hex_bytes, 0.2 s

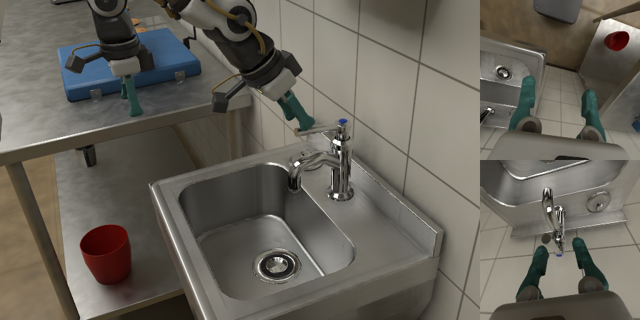R 63 358 695, 49 86 10, -37 11 92, 38. L -233 370 826, 0 100 0, -36 0 93, 72. Camera 1457, -4 53 85, 100 8 0

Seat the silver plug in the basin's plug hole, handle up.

7B89AB7FB77B7D87A178E81B7FD7F9800800802000
